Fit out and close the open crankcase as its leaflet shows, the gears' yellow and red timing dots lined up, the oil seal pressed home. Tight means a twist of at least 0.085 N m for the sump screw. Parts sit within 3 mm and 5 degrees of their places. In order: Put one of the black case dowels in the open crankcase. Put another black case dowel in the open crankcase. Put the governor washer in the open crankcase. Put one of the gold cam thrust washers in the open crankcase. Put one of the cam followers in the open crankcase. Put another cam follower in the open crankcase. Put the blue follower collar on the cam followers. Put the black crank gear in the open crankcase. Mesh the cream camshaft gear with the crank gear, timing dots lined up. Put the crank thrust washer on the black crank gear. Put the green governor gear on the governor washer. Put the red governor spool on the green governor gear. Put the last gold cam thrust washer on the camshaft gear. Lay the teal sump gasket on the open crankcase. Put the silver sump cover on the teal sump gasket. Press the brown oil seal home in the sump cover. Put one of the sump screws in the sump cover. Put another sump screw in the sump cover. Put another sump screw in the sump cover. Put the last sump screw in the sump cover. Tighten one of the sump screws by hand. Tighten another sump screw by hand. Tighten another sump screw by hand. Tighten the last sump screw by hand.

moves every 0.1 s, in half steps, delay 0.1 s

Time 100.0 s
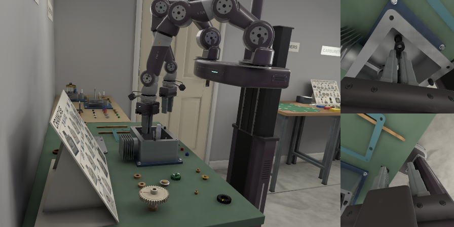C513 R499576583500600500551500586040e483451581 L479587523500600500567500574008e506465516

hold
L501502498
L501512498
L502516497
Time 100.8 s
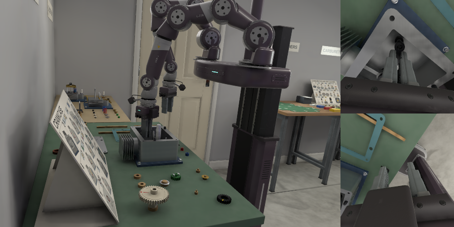C513 R499576583500600500551500586040e483451581 L479591522500600499567501575009e505469516

L502520501
L502510501
hold
L502500501
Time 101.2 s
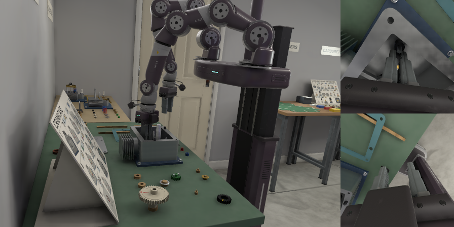C513 R499576583500600500551500586040e483451581 L479596522500600499567500575009e504473516

hold
hold
L502500501500502500510
hold
hold
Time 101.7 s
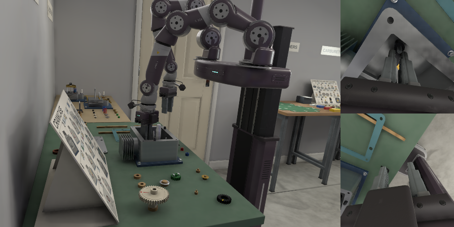C513 R499576583500600500551500586040e483451581 L479596522500600499567501574019e504473516

hold
L504486498
L504468498
L503444500
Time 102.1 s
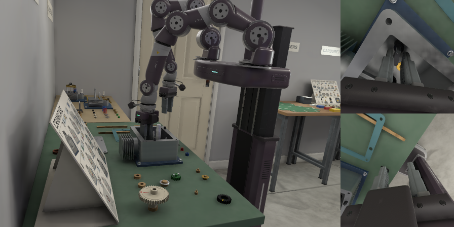C513 R499576583500600500551500586040e483451581 L479596523500600499567501574018e504473516

L503420500
L507414493500500500540
L514426483501502498540
L526438467501504498531
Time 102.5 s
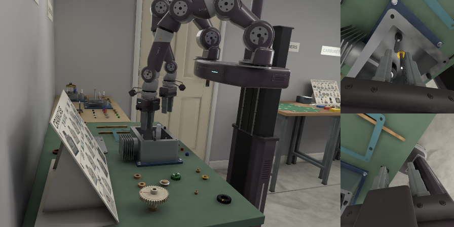C513 R499576583500600500551500586040e483451581 L480581522499600500567501574039e507458515

L539446449500508500500
L549460434498510499500
L556480424498512499500
L563496417501514498500
